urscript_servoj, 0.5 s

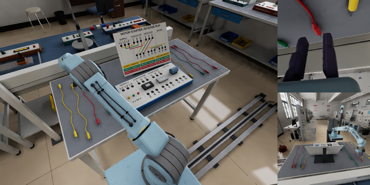R joints -18 66 -13 51 -4 47 0, 811 156 855, 40 -1 -91, 3 100 1, 24. Torso joints 496. Base. Head -32 49. Camera 6 144 1481, 56 -34 -76, -52 -85 0
servoj([-0.3174, 1.1483, -0.2261, 0.8986, -0.0707, 0.8201, -0.0060])
rq_move(169)
set_torso([0.496])
set_base([0.000, 0.000, 0.0000])
set_head([-0.5527, 0.8588])

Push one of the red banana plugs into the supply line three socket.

servoj([-0.3183, 1.1650, -0.2308, 0.8711, -0.0739, 0.8293, -0.0017])
